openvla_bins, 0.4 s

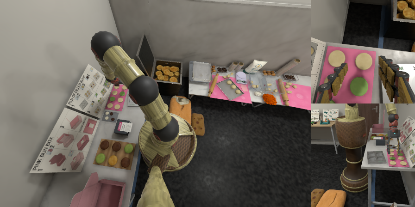R -335 -193 1108, -1 2 100, 100 -2 1, 67. Base. Camera 1028, 0 -44 -90

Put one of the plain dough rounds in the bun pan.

129 130 146 104 129 130 130 128 128 128
